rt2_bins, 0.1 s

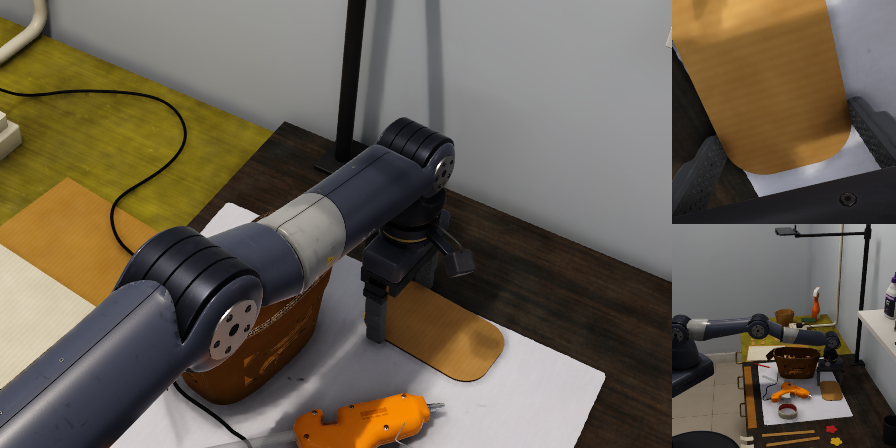R 454 -573 15, -5 -3 -100, -62 78 1, 95. Camera -301 -210 995, 66 -24 -72, -28 -96 6

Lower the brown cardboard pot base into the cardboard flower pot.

0 128 128 131 128 128 128 39
